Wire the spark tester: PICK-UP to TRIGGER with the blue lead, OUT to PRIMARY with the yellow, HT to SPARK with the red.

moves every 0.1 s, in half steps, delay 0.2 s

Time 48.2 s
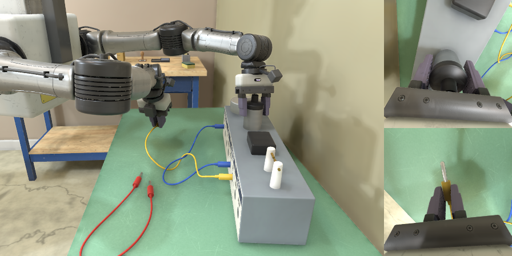C522 R476587475513594532592500462014e459530380 L545567442504597474401500486052e486522513

R542494450499540498500e484488470
R541496449499540498500e485488476
R541496451500540500500
R542496450500542500500
R542500450500542500500
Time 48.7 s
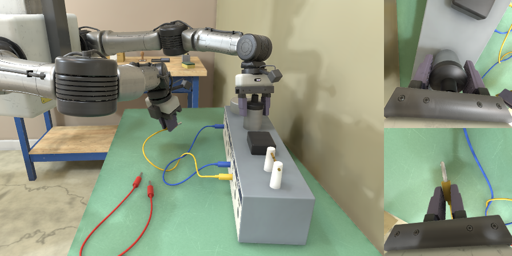C522 R487586462524594525573500431014e455529372 L545567442504597474401500486052e486522513

R542502450500540500500
R542504450500540500500
R545504451500540500500
R544508454500540500500
R545512456497542499500e501498502
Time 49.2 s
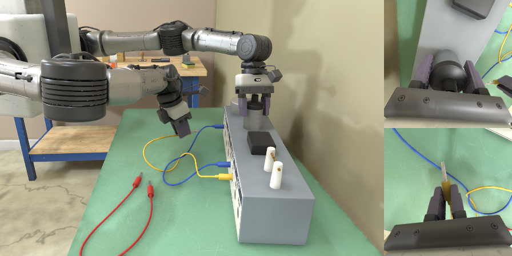C522 R497586450531594515543501410014e452530368 L545567442504597474401500486052e486522513

R545516458497542499500
R544520465500540500500
R543526474500536500500
R533522484500528500500
R522516494499518498500
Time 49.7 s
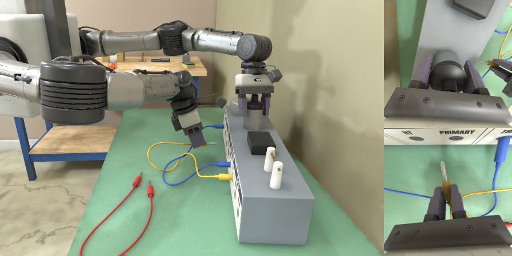C522 R509590439534594503507500400014e453532369 L545567442504597475401500486052e486522513

R511508498
R503504501500502500500
hold
R500498500
hold
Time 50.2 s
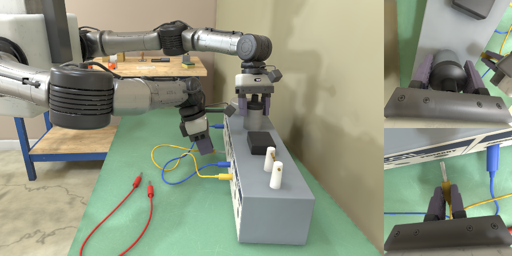C522 R513593438534594499496500400014e454533371 L545567442504597475401500486052e486522513

hold
R504500500
R509498499
R512498500
R513498499
R515500498
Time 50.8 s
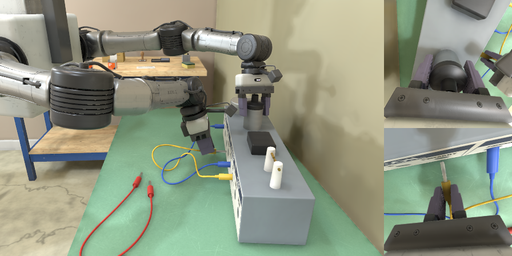C522 R514593438534594499496500400014e454533372 L545567442504597474401500486052e486522513

R518500498
R521498499 L497498499
R523498500 L496500500
R523498500501500497500 L496504500500502500500
R526498500 L496506500
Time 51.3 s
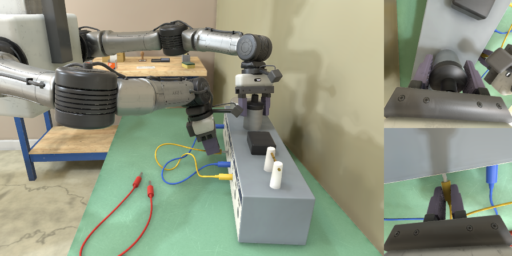C522 R518593437533594499496500400014e455534373 L545567442504597474401501486052e486522513

R525498499 L493506500
R529498498500500496500
R525496499e506494510
hold
R507496500 L496502500
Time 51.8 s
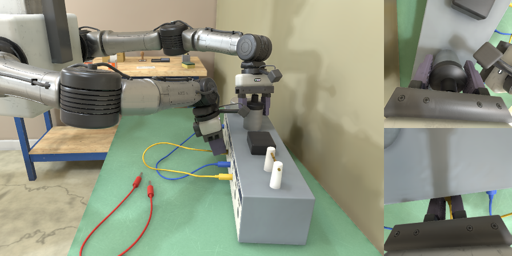C522 R523593437533594499496500400014e457534376 L545567442504597474401501486052e486522513

R504498500501500497500 L497498499501500502500
R503498501
hold
L498498501
hold
R503498501500500500515
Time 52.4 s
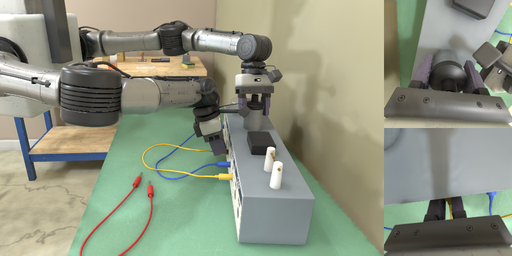C522 R523593437534594499496500400014e457534375 L545567442504597475401500486052e486522512

L498496501498500501500
hold
hold
R498500501
L500496500
hold
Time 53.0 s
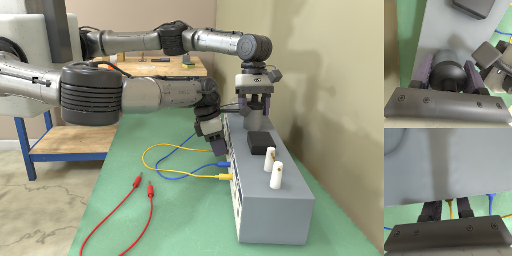C522 R523593437534594499496500400029e457534376 L545567442504597475401500486052e486522513

hold
hold
R497494499500494500500
R496486500500488500500
R488474500500478500500
R482464497500468500500
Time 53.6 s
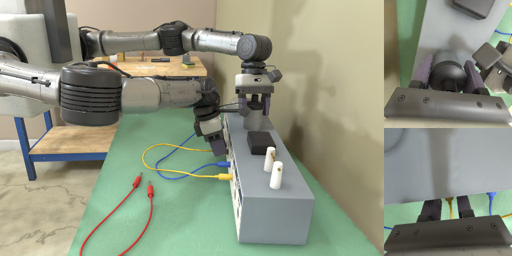C522 R522592437534594500499500400029e456533375 L545567442504597475401500486052e486522513

R474462492500462500500
R468464487500462500500
R464474480500462500500
R463480474500460500500e464484454
R462486472500460500500
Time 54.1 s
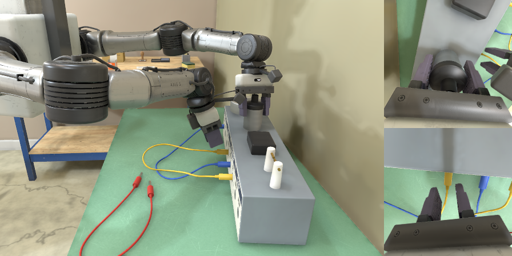C522 R516583436533594510528500404029e451529366 L545567442504597475401500486052e486522513

R462488469500460500500
R462492469500460500500
R463496467500460500500
R463500467500462500500
R462502465501462502500
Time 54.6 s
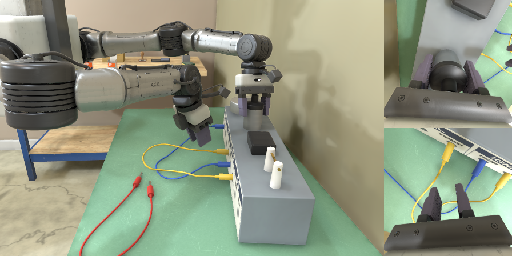C522 R506580428528594520560500420029e441528355 L545567442504597475401500486052e486523512

R463504467501460502500
R462504465500460500500
R462506465500460500500e464500473
R464506464500462500500
R466508464500460500500
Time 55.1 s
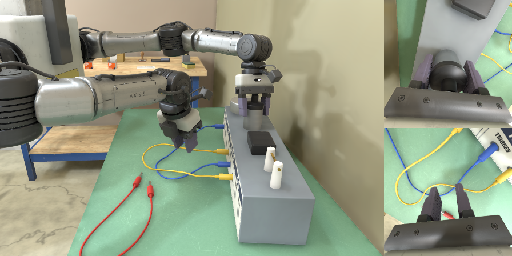C522 R496581419519594529584500446029e431530346 L545567442504597475401500486052e486523512

R464512464498460501500
R465512465500460500500
R465514465500460500500
R465516465500460500500
R465518465500462500500
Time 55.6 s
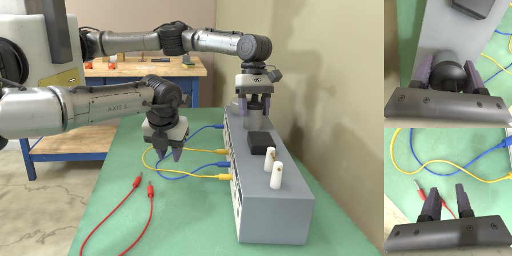C522 R487584410507594534598500478029e422532340 L545567442504597475401500486052e486523512

R466522467500462500500
R470522471500464500500
R478520480500472500500
R488514488498482501500
R496508493
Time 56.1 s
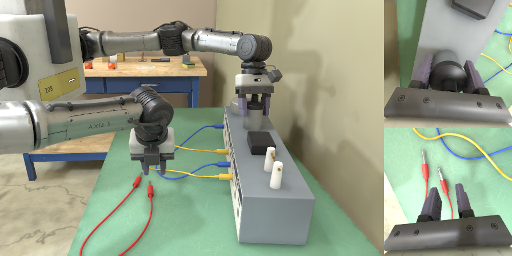C522 R478589402496594535599500512029e415536337 L545567442504597475401500486052e486523513

R499502498500498500500
Re500494500
hold
hold
R500516500
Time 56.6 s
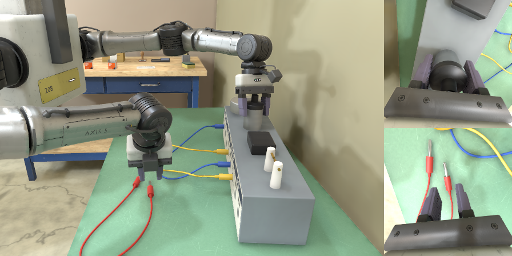C522 R477590401494594534598500517029e415535337 L545567442504597475401500486052e486522513

R497532499
R494544499
R497542499
R500538500
R502532499
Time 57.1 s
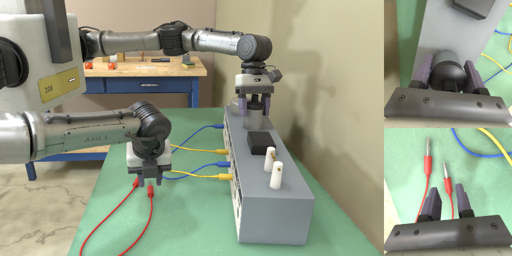C522 R476597401494594534599500517029e415538337 L545567442504597475401500486052e486522513

R502522499
R500514500
R500506500
hold
hold
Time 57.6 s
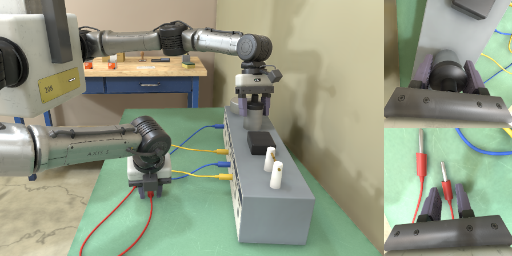C522 R476603401494594534599500517029e416541337 L545567442504597475401500486052e486523512

R502498499500500500471
R501498502
hold
hold
hold
hold
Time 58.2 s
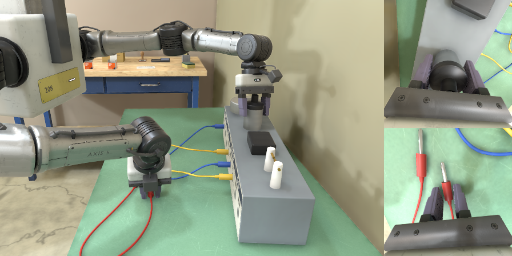C522 R476603401494594534599500517015e416541337 L545567442504597475401500486052e486523512

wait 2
R500496500500506500500
R502488499500512500500
R503474498500522500500
R505464497500532500500e485476491
R507460493500538500500
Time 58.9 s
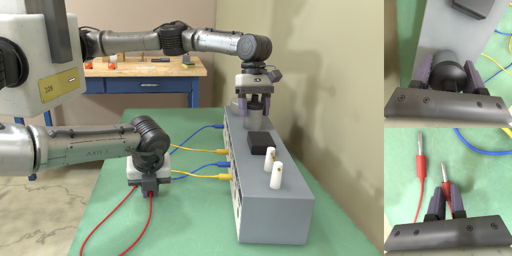C522 R477601401496594534599500512014e415540337 L545567442504597475401500486052e486523512

R512460488500538500500
R517464482500538500500
R521466477500540500500
R524472474500540500500
R527476472500540500500
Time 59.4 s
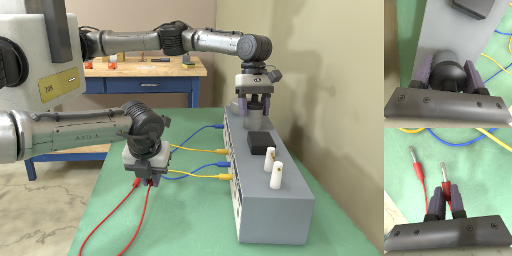C522 R479592398507594534598500478014e411535335 L545567442504597475401500486052e486522513

R528482469500538500500
R529484468500538500500
R529488468499540498500
R531490467499540498500
R531492467500540500500
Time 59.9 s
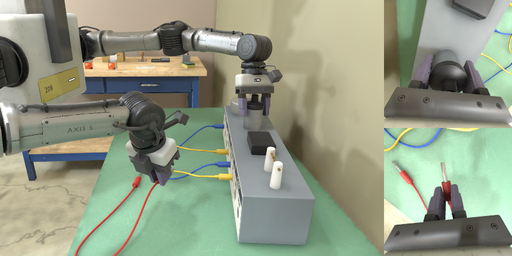C522 R486586391518594529584500446014e409533334 L545567442504597475401500486052e486522512

R531494467500540500500e506490501
R532498468500540500500
R534500467500538500500
R534504467500538500500
R534504467499540498500
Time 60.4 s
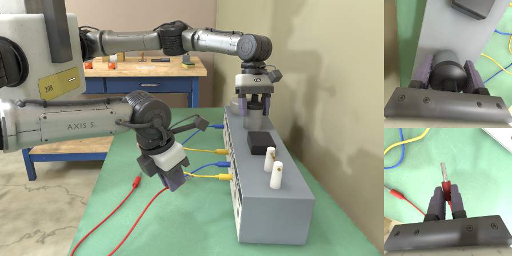C522 R494585382528594521559500419014e410532334 L545567442504597475401500486052e486522512

R533508470500540500500
R534510472500540500500
R535516476498538501500
R534518479497538499500
R533522484499538498500e530500514
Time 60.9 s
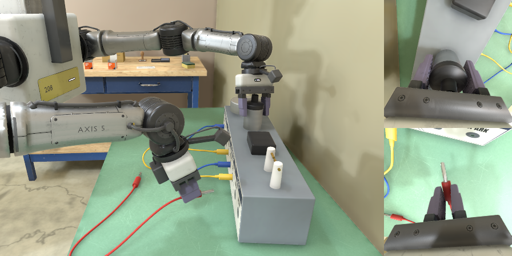C522 R503587374533594510527500404014e415533336 L545567442504597475401500486052e486522512

R529522487500536500500
R524516492500528500500
R514512496500518500500
hold
R502500499
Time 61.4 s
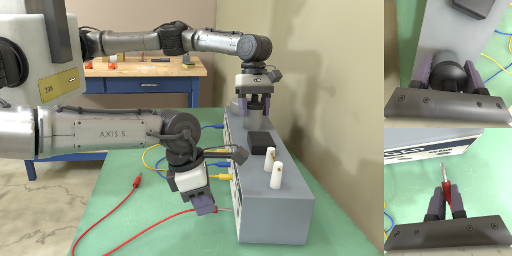C522 R510592371534594499498500400014e421534340 L545567442504597475401500486052e486523512

hold
hold
R504500500
R509498499
R512498500
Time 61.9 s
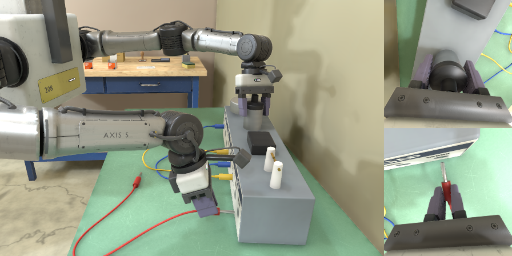C522 R511592371534594499496500400014e421534340 L545567442504597474401500486052e486523512

R513498502
R514500501
R517500501 L498496501
R523498500 L496502500500504500500
R523498500 L493506500500510500500
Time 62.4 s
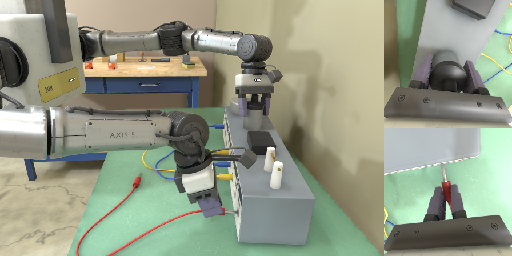C522 R514592371534594498496500400014e424534341 L545567442504597475401500486052e486523513

R523498500501500497500 L491512501500514500500
R523498500 L488516500500518500500
R526498500 L488518500500520500500
R528496499
R522496501
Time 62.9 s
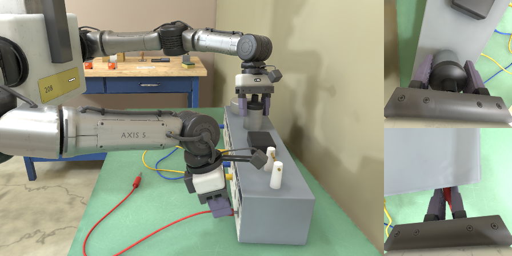C522 R519592371534594499496500400014e428535344 L545567442504597474401500487052e486523513

R512496500500500496500 L488516500501516502500
R507496500 L493508500501508502500
R504498500 L497500499501502502500
R503498501501500497500 L497498499501500502500
hold
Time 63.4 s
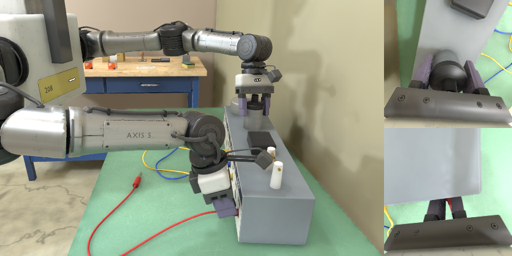C522 R520593371534594498496500400014e429535345 L545567442504597474401500488052e486523513

hold
R503498501499500498515 L498496501500498500500
L500496500
hold
hold
hold
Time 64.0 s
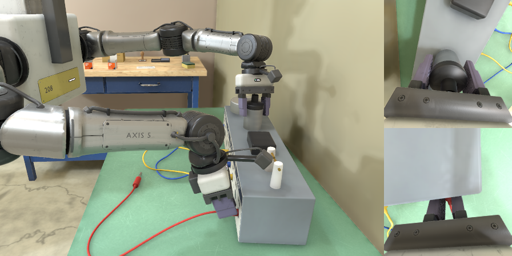C522 R521592371534594498496500400024e429535345 L545567442503597475401500488052e486523512

hold
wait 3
L500494500
hold
hold
R496492500500494500500
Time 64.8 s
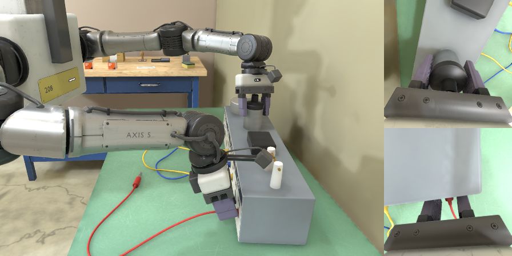C522 R520592371535594498496500400029e429535344 L545567442504597474401500487052e486523513

R492482503500488500500
R483466506500478500500
R473456510500468500500
R460458520501462502500e469480479
R453466527501460502500e467482481 Le501496502
R449476536500460500500e468486482
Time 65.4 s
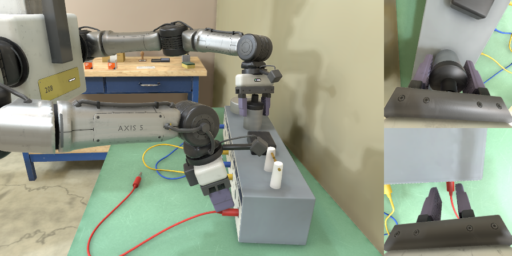C522 R516585372534594505514499401029e423532341 L545567442503597475401500487052e486523512

R447484540500460500500
R445490541500458500500
R446496543501458502500
R447500544501460502500
R449500543500460500500
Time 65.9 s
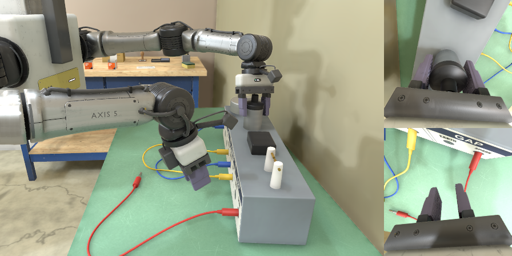C522 R502580382530594516549499413029e415531337 L545567442504597474401500487052e486523513

R446504543500460500500
R446506543501460502500
R447508544501460502500
R448508546500458500500e495500496
R449512543500458500500e495500496
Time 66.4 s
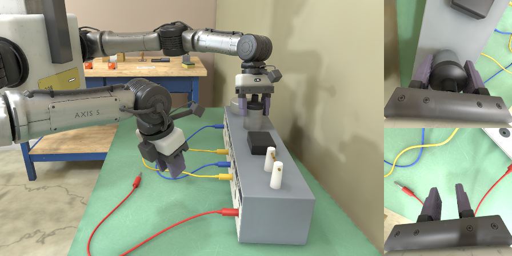C522 R488581393522594526577500436029e411532335 L545567442504597474401500487052e486523513

R448514541500460500500e496502498
R448518541501460502500
R451518542501460502500
R453524538500460500500
R456526535500464500500
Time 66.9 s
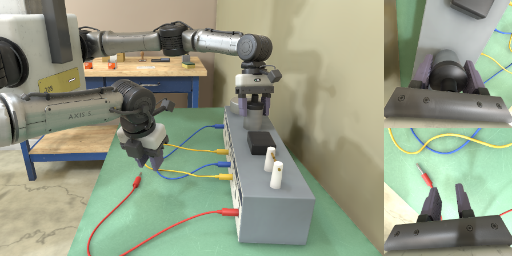C522 R475584405511594532595500468029e411533335 L545567442504597474401500487052e486523512

R468524524500472500500
R482516516500482500500
R493508507
hold
hold
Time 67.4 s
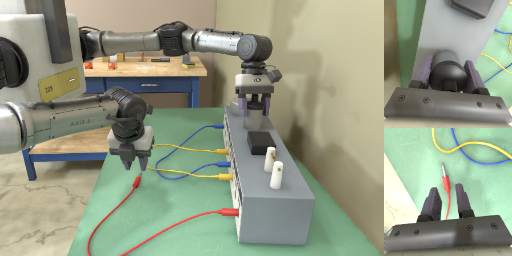C522 R467590412503594534600500492029e412536335 L545567442504597475401500487052e486523512

hold
R498516497
R495534496501498502500
R493544497
R497542499500500500500
R500538500e504510502
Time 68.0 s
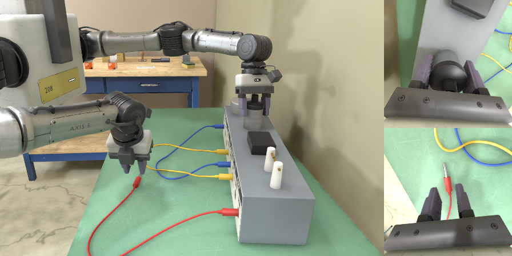C522 R466595411502594534600501493029e411538335 L545567442504597475401500487052e486523512

R500532500e508504505
R502522499e504506502
R502514499e500508500
Re500502500
hold
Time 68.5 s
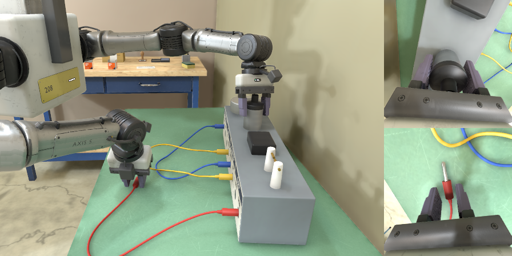C522 R466603411502594534600500493029e412540336 L545567442504597475401500487052e486523512

hold
hold
R499500498500500500471
hold
R500500500
hold
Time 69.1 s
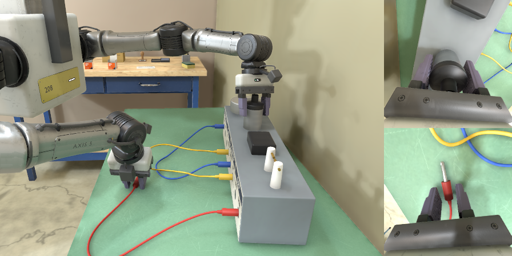C522 R466603411502594534600500493029e412540336 L545567442504597474401500487052e486523512

hold
hold
hold
hold
R502492499500504500500
R503480501500512500500
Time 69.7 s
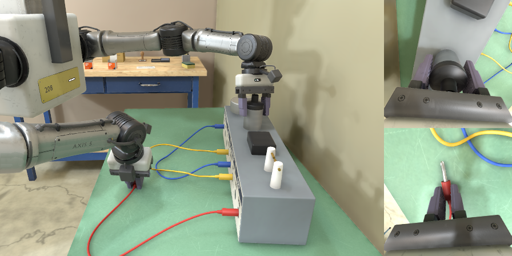C522 R466603411502594534600500493014e412540336 L545567442504597474401500487052e486523513

R508462505500524500500
R513448513500532500500
R526446526500538500500
R535456537500540500500
R542466545500540500500
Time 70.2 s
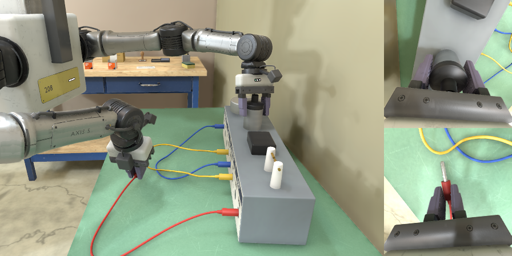C522 R468594414510594533596500471014e413537336 L545567442504597474401500487052e486523513

R544472548500540500500
R545478550500540500500
R547482549500540500500e561486538
R547488549500542500500
R547490549500542500500
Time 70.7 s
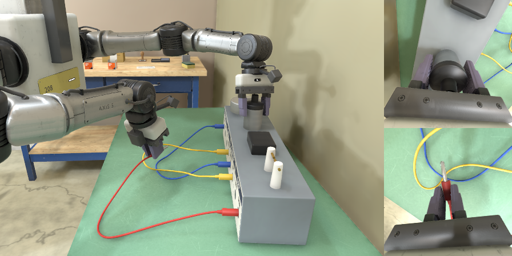C522 R480587426520594527579500439014e428535344 L545567442504597474401500487052e486523513

R548494551502540499500
R549496549501540497500
R550500547499540498500
R550500547500542500500
R549504545500542500500
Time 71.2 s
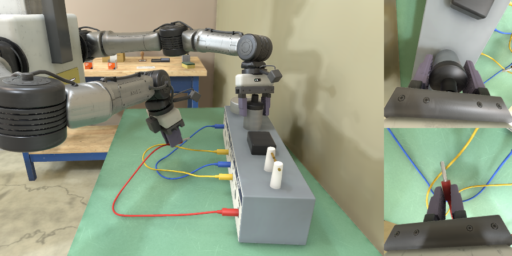C522 R492585439529594518552500415014e443534357 L545567442504597474401500487052e486523512

R551506544500540500500
R551512541500540500500
R552516538500540500500e541506566
R552524531499540498500e535510561
R550526523499536498500e529512555
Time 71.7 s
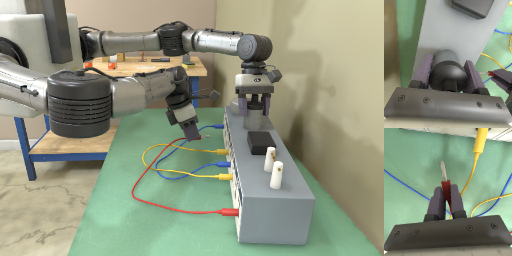C522 R505588450533594506518500402014e455536373 L545567442504597475401500487052e486523512

R537528510500528500500e519520538
R523512502502518499500e509506518
R511510498
R503502498500502500500
hold
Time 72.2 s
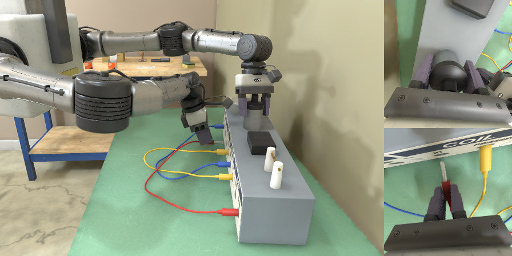C522 R514593453534594499496500400014e460539382 L545567442504597474401500487052e486523513

hold
R504500500
R510498501
R513498502
R512500500
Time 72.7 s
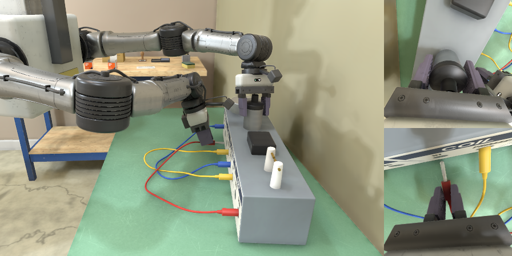C522 R514593453534594499496500400014e460539382 L545567442504597474401500487052e486523513

R515500498
R518500498
R521498499499500498500 L497496499
R522500501 L497498499501496502500e498490501
R525498499 L496500500
